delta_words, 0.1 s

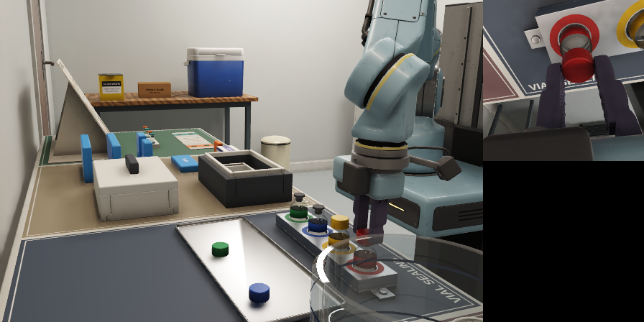R 173 232 579, 0 100 1, -34 -1 94, 24. Camera 308, 0 23 97, 100 -1 0

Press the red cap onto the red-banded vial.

R down 12 tipaway 0 close 24
